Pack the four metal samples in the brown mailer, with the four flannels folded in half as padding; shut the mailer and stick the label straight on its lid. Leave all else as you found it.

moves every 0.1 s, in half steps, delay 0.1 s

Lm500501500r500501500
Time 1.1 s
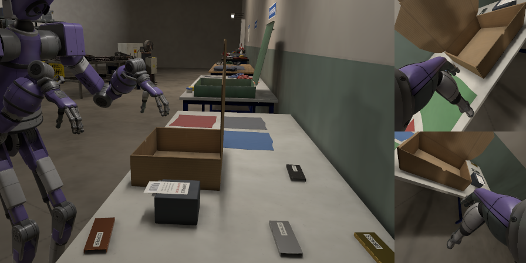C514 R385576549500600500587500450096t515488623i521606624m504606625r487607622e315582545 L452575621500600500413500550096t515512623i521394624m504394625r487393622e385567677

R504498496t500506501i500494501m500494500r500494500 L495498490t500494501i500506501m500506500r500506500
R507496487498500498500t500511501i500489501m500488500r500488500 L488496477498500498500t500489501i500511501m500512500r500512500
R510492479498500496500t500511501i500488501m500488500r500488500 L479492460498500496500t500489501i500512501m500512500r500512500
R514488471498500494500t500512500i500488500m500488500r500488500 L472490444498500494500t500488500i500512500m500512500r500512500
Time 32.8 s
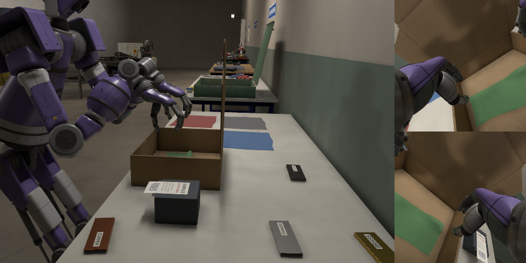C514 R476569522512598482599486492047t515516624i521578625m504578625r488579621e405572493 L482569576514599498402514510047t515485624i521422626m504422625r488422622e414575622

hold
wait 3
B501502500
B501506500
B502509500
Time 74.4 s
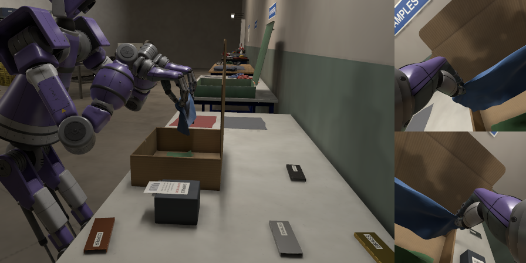C514 R488547524539592496592461491000t515537625i522550626m503548626r488547622e416565484 L493547581538592496408538509000t515464625i520449626m504451626r487453622e430563637

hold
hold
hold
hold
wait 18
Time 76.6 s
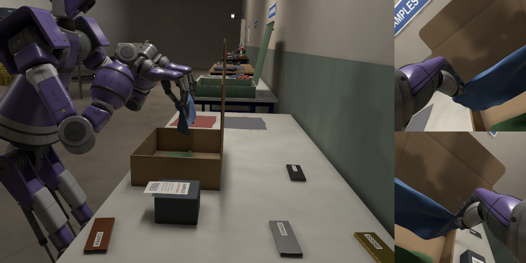C514 R488547524539592496592461491000t515537625i522550626m503548626r488547622e416565484 L493547581538592496408538509000t515464625i520449626m504451626r487453622e430563637

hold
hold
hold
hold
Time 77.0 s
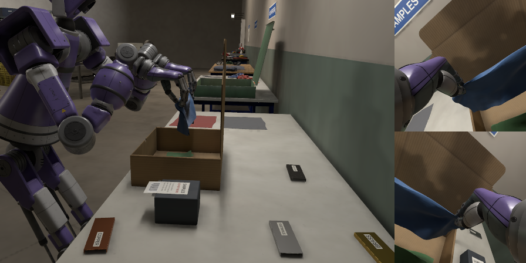C514 R488547524539592496592461491000t515537625i522550626m503548626r488547622e416565484 L493547581538592496408538509000t515464625i520449626m504451626r487453622e430563637

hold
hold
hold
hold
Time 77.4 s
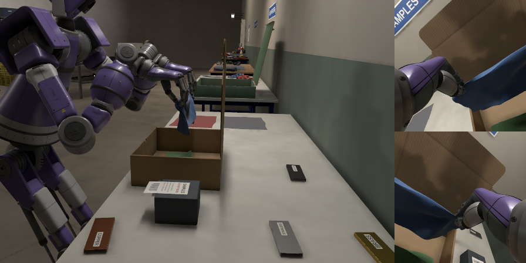C514 R488547524539592496592461491000t515537625i522550626m503548626r488547622e416565484 L493547581538592496408538509000t515464625i520449626m504451626r487453622e430563637

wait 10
R510508497 L510506497
R519516492 L522516494500500498500
R531524488500500498500 L531524490
R537528487500500496500 L537528487500500498500
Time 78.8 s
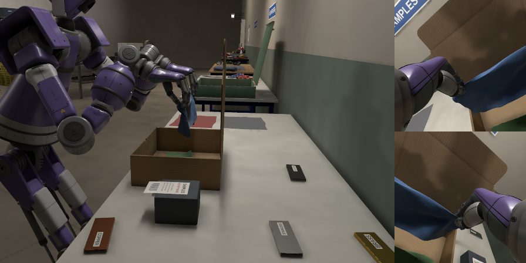C514 R491550523539592496592461491000t515537625i522550626m503548626r488547622e414566483 L496550580539592496408539509000t515464625i520449626m504451626r487453622e430563636

R541530487 L541530487500500496500
R541530487500502496500 L541530487
R539532487 L539532489500502496500
R537534487 L539534489
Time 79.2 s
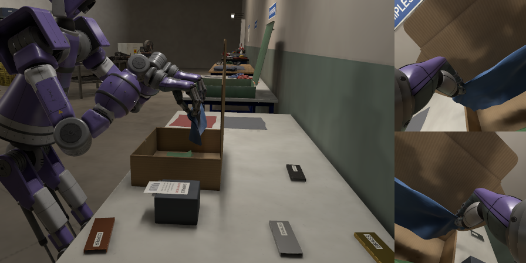C514 R500556520541591495591459491000t515537625i522550626m503548626r488547622e413567483 L506556577540591496409540509000t515464625i520449626m504451626r487453622e430564634

R535536489502500498500 L535536491
R531540492 L532540494
R528544494500500498500 L528544496500500498500
R524546498 L524546496
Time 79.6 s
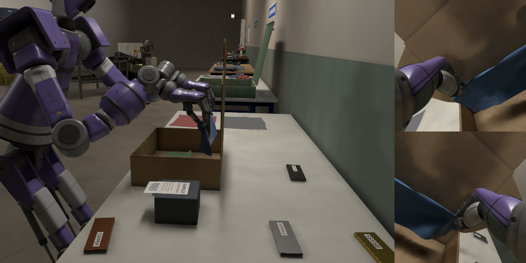C514 R507565517541591496590458490000t515537625i522550626m503548626r488547622e411568483 L513565575541591496409541509000t515464625i520449626m504451626r487453622e429566632

R520544498 L520542498
R516538499 L516538499e494504502
R512530499 L514530499
R510522499 L510522499
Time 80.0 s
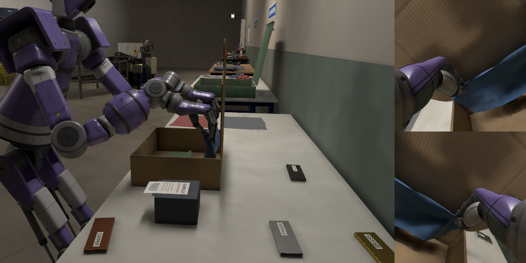C514 R511573517542591496590458491000t515537625i522550626m503548626r488547622e410569484 L517573575542591496410542509000t515464625i520449626m504451626r487453622e427567632

hold
L500504500
hold
hold
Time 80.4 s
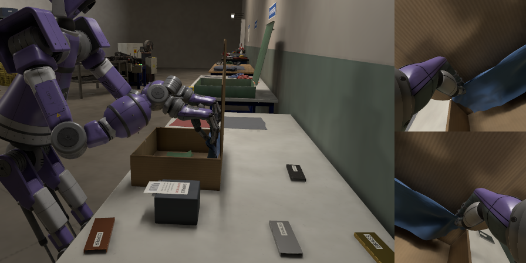C514 R513576517542591496590458491000t515537625i522550626m503548626r488547622e410569485 L518576575542591496410542509000t515464625i520449626m504451626r487453622e427567631

hold
hold
R494508500 L494506500
R488516501500500502500e489500491 L488514501498500502500
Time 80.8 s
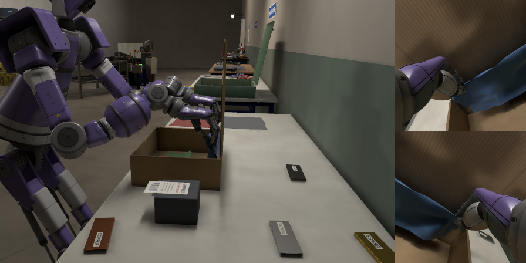C514 R513576517542591496590458491000t515537625i522550626m503548626r488547622e410569485 L518576575542591496410542509000t515464625i520449626m504451626r487453622e427567631

R482524501500500506500e487502491 L482522501498500504500
R478528502500500506500 L478528504500500506500
R474532504501500508500 L476532504503500508500
R474530502501500508500 L474530504501500508500
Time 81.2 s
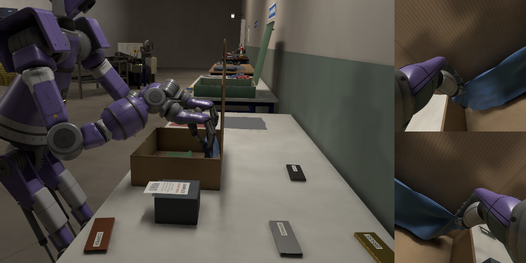C514 R509581517539592496591461491000t515537625i522550626m503548626r488547622e407570484 L515581575539592495409539509000t515464625i520449626m504451626r487453622e424569632

R474532502501500508500 L474532502501500508500
R476530504501500508500 L474528502501500508500
R474530504501500510500 L474528502501500508500
R474528502503500510500 L474530504501500510500
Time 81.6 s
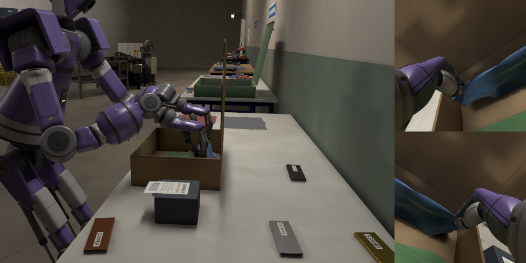C514 R503588518534594496594466490000t515537625i522550626m503548626r488547622e402572484 L509587576534594496406534509000t515464625i520449626m504451626r487453622e420571634

R472530502501500510500 L474532502501500510500
R474528502501500508500 L474528502501500510500
R474530502501500508500 L474528502501500510500
R474528502501500510500 L474528502501500508500
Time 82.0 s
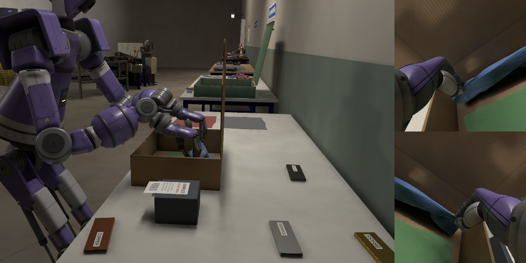C514 R497594519527596497596473490000t515537625i522550626m503548626r488547622e398574483 L503594576527596497404527510000t515464625i520449626m504451626r487453622e416572635

R472530502501500510500 L472530502501500508500e487502509
R472530502501500508500 L472530502501500508500
R476526504500500506500 L476524502500500506500
R478524502500500506500 L478524502502500506500
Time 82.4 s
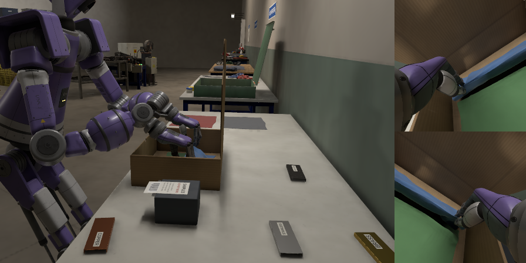C514 R491600519521598498597479490000t515537625i522550626m503548626r488547622e394575483 L497600577521598497403521510000t515464625i520449626m504451626r487453622e413573636

R484518501500500504500 L484520503502500506500
R488512501500500504500 L488514501500500504500
R494506500
R498502500
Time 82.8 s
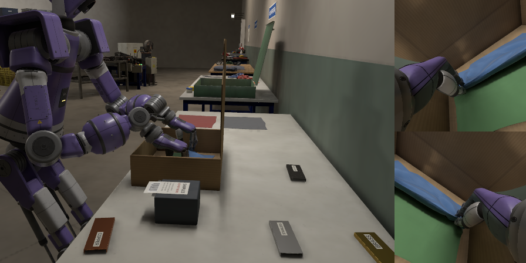C514 R487605520517598498598483490000t515537625i522550626m503548626r488547622e391575483 L492605577517598498402517510000t515464625i520449626m504451626r487453622e410574637

L500500500
hold
hold
hold
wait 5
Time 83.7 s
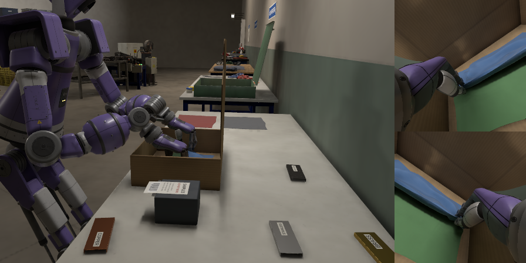C514 R486605520517599498598483490000t515537625i522550626m503548626r488547622e391575483 L492605577517598498402518510000t515464625i520449626m504451626r487453622e410574637

Rt501514495i498494497m501498498r499504500 Lt501485495i500508497m500501498r500496501
Rt500499498i499509501m500512500r499515502 Lt501500498i501493501m500488500r499485502
Rt500484499i500521501m500521500r499525502 Lt500516499i501480501m500480500r499475501
Rt500480499i500525501m500524500r500525501 Lt500521499i500477500m500478500r500475499
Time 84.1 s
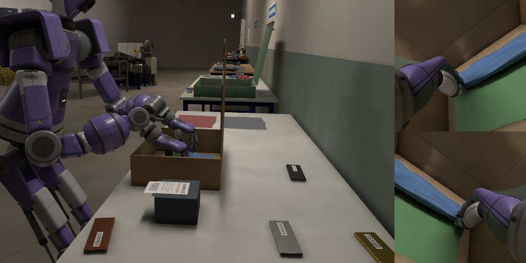C514 R486605520517599498598483490001t515536624i521551626m504553625r487555623e391575483 L492605577517598498402518510002t515463624i521446626m504445626r487445623e410574637

Rt500480500i500521499m501516499r501515499 Lt500520500m500485499r501483499
Rt500490500i500513498m501511499r501508498 Lt500510500i500489499m500489500r501491499
Rt500497500m500506500r501504498 Li500495499m500494500
Ri500502499r500503499
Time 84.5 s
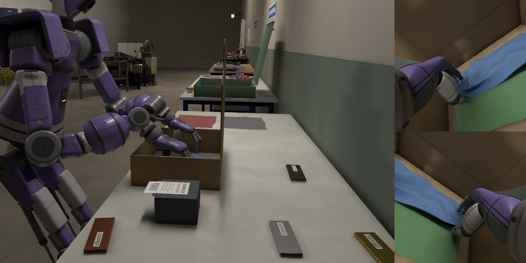C514 R486605520517599498598483490045t515516624i521577626m504575625r488576622e391575483 L492605577517598498402518510045t515484624i521424626m504424625r488423622e410574637

hold
hold
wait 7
R500488500 L500488502500500502500
R500476500500500502500e513492491 L500476502
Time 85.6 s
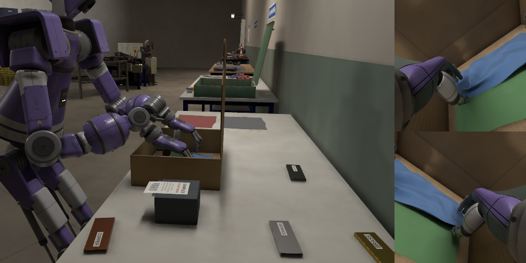C514 R486604520517599498598483490047t515516624i521578625m504578625r487578621e392575483 L492604577517599498402517510047t515485624i521422625m504422626r488422622e411574637

R502464500500498504500 L500464502500500504500
R502456500500498504500 L500456500500500506500
R502450500500500504500 L502450500
R502450500500500504500 L502450500502500504500
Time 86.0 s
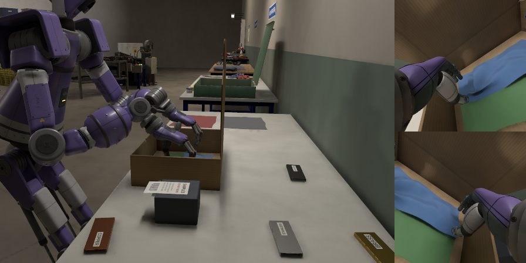C514 R487596520515599498598485491047t515516624i521578625m504578625r487578621e395574481 L492596577514599498402514510047t515485624i521422625m504422626r488422622e413572637

R502450500500500504500 L502450500500500504500
R502452500500500504500 L504452500500500504500
R502456500500500504500 L504456500
R502460500 L502460500500500502500e528486498
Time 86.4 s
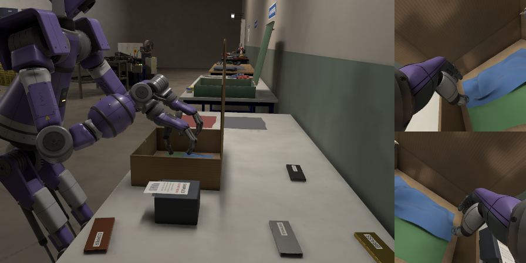C514 R487584519512599499599488490047t515516624i521578625m504578625r487578621e402571481 L493584577512599499401512510047t515485624i521422625m504422626r488422622e420570635

R502468500 L502470500500500502500
R502478500500500502500 L502480500
L502488500500500502500
L500496500
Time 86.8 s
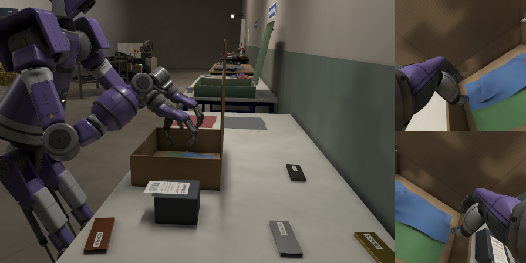C514 R487579520511599499599489490047t515516624i521578625m504578625r487578621e406570482 L493579577510599499401511510047t515485624i521422625m504422626r488422622e424568635

R500500500
hold
R500500500 Li500499500
Lt515494501i500489500m500496501r500499500
Lt541472493i502467495m500482502r499488501
Lt553450477i504447481m500448494r498472499
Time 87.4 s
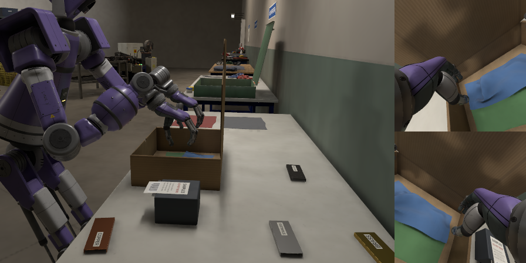C514 R487579520511599499599489490047t515516624i521578625m504578625r487578621e406570482 L493579577510599499401510510048t518484625i521420625m504422626r488422622e424568634

Lt538434460i505452477m500441485r496451489
Lt499433454m501452480r496451480
Lt486455467m501477485r497462476
Lt489481485i500494494m501489491r499488491
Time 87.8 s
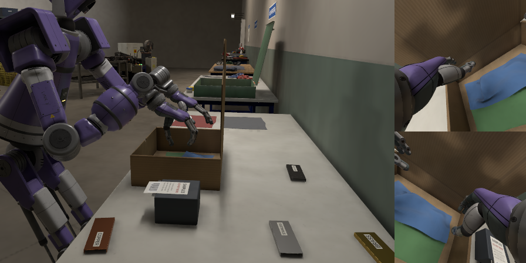C514 R487579519511599499599489490047t515516624i521578625m504578625r487578621e406570482 L493579577510599499401510510040t572418589i526365605m504361615r484374614e424568634

Lt496500501i497506506m500501501r500497498
Lt499515511i491537523m499536517r501520513
Lt489529514i491570527m500586506r504570513
Lt477540508i495582514m501594470r506595480
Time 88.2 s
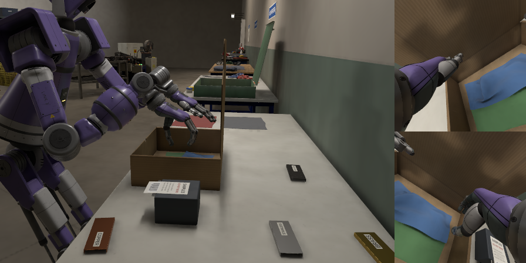C514 R487579519511599499599489490047t515516624i521578625m504578625r487578621e406570482 L493579577510599499401510510021t558402579i523370610m504361614r483364606e424568634

Lt468544496i499555502m502565453r506576454
Lt475532494i501524497r503533452
Lt486516495i500504499
Lt495505498i500503499m501501494r500500492
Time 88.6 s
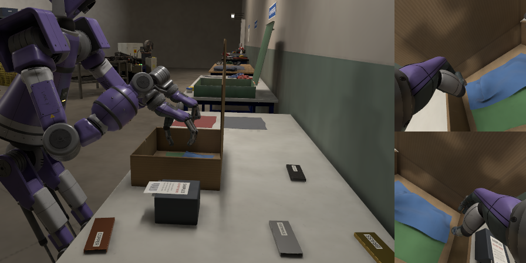C514 R487579519511599499599489490047t515516624i521578625m504578625r487578621e406570482 L493579577510599499401510510000t529449584i517447626m506456581r490460575e424568634

R502502500t500503500i500498500m500497500r500497500 L500502500t498502499i500504499r500500497
R506508500i500499500m500499500 L506508498502500498500t498502499m500500497
R512518499500500502500t500508500i500497500m500498500 L513518493
R520528498500500504500t500500501i500501500 L523528486502500496500t499501499
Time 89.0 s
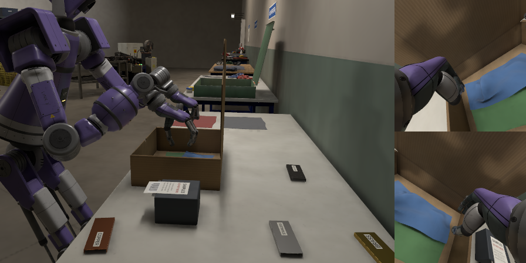C514 R488580519510599499599490490043t515518624i521576625m504576625r487575621e406570482 L494580577511599500401511510000t522455581i517451625m506456575r490460566e424568634

R528534500500500506500t500504500i500497500m500498500 L529534484504500494500t499500499i500501500
R528536500500500506500t500498500i500499500 L529536484504500494500
R528536498502500504500i500498500 L527538486504500494500
R524538498500500504500 L525540486504500494500
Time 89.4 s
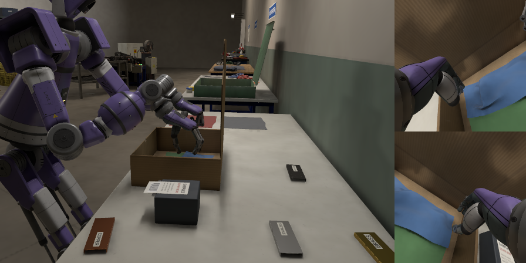C514 R493587519506600499599494490038t515521624i521574625m504574625r487575621e408570484 L500587574514599502401514510000t521456580i517453624m506456575r490460566e424569631

R520542498500500504500 L521542486
R516544499 L515544491500500496500
R512546499500502502500 L511548493
R508544499500502502500 L508546497
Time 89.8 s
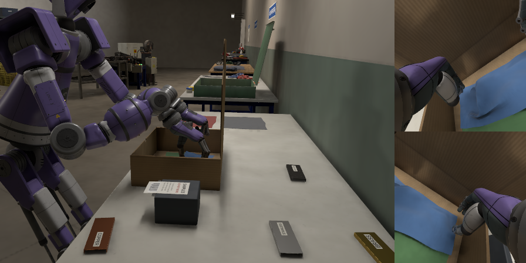C514 R498597519503600500599497490040t515519624i521574625m504574625r487575621e408571487 L505598571517598503402517510000t521456580i517453624m506456575r490460566e423571627

R506538500 L504540500
R504530500 L502532500
R502520500500500500500 L502520498
R502512500 L502512498
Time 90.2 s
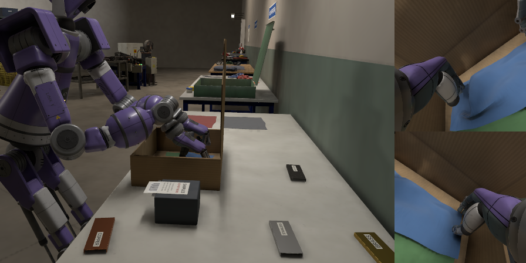C514 R499604519502600500599498490040t515519624i521574625m504574625r487575621e408572488 L506605571518598503402517510000t521456580i517453624m506456575r490460566e421572627

R500504500e504496494 L500504500
Re504496494
hold
hold
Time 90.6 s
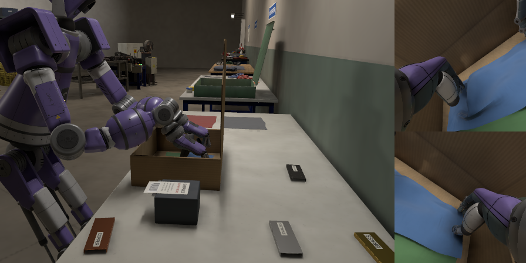C514 R499606519502600500599498490040t515519624i521574625m504574625r487575621e408571487 L506606571518598503402517510000t521456580i517453624m506456575r490460566e421572626

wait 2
R500502500 L500502500
hold
R500502500 L500504500
R500502500
L500502500
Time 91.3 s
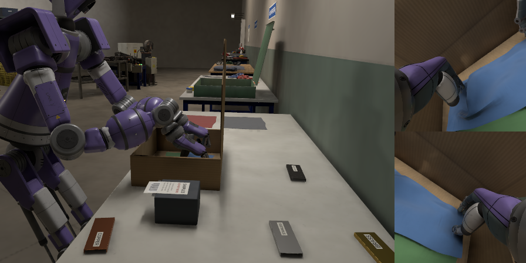C514 R499606519502600500599498490040t515519624i521574625m504574625r487575621e408571487 L506607571518598503402517510000t521456580i517453624m506456575r490460566e421572626

R500502500 L498502500
hold
R500502500 L500502502
R500502500
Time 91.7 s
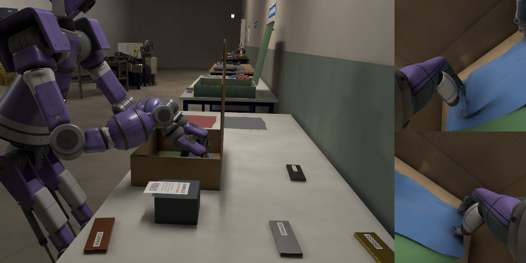C514 R499607519502600500599498490040t515519624i521574625m504574625r487575621e408571487 L505607571518598503402517510000t521456580i517453624m506456575r490460566e421573626

R500504500 L500504500
hold
R500502500 L500504500
R500502500
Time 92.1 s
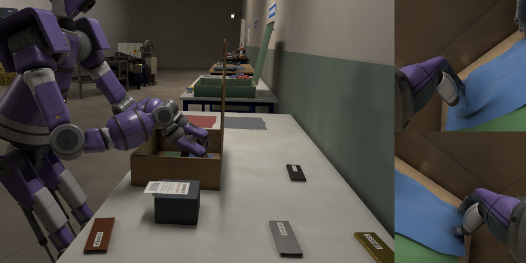C514 R499607519502600500599498490040t515519624i521574625m504574625r487575621e407572487 L506608571518598503402517510000t521456580i517453624m506456575r490460566e420573626

L498502500
R500502500 L498502500
hold
hold
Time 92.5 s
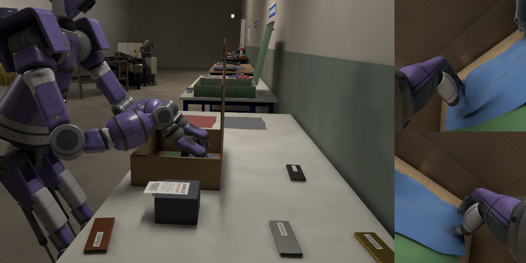C514 R499608519502600500599498490040t515519624i521574625m504574625r487575621e407572487 L505608571518598503402517510000t521456580i517453624m506456575r490460566e420573626

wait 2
R500502500 L500502500
hold
R500502500 L500502500
R500502500 L500502500
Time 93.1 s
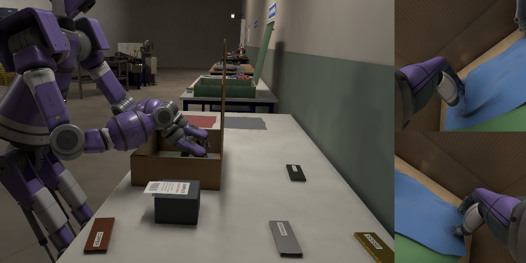C514 R499608519502600500599498490040t515519624i521574625m504574625r487575621e407572487 L505609571518598503402517510000t521456580i517453624m506456575r490460566e420573626

L500504500
R500502500
R500504500 L500504500
hold
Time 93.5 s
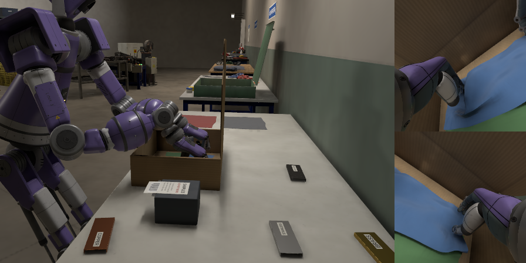C514 R499608519502600500599498490040t515519624i521574625m504574625r487575621e407572487 L505609571518598503402518510000t521456580i517454624m506456575r490460566e420573626

L498504502i500498501
R502502500
Li500498501
R500502500
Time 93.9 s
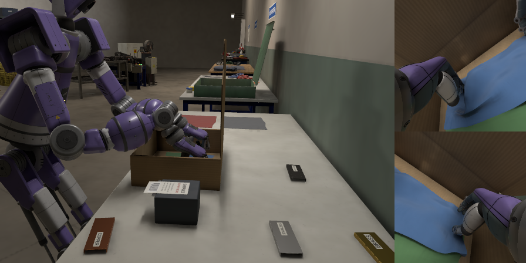C514 R499608519502600500599498490040t515519624i521574625m504574625r487575621e407572487 L505609571518598503402518510000t521456580i518453624m506456575r490460566e420573627

Rt500501500
Li499498501
hold
L502504502502500500500
L504504504504500500500
L506504506504500502500
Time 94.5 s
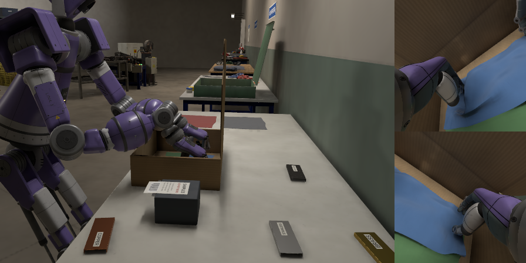C514 R499608519502600500599498490040t515519624i521574625m504574625r487575621e407572487 L505609571518598503402518511000t521456580i517452624m506456575r490460566e420573626

L509504507504500502500
L509502509506500500500
L509502511506500500500i499497501
L511504511506500500500
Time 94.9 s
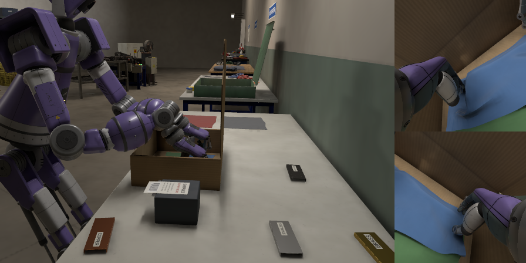C514 R499608519502600500599498490040t515519624i521574625m504574625r487575621e407572487 L507609573518598506402517511000t521456580i517452624m506456575r490460566e421572626

L511502509506500500500
L509502509506500500500
L509502511506500500500
L509502511506500500500
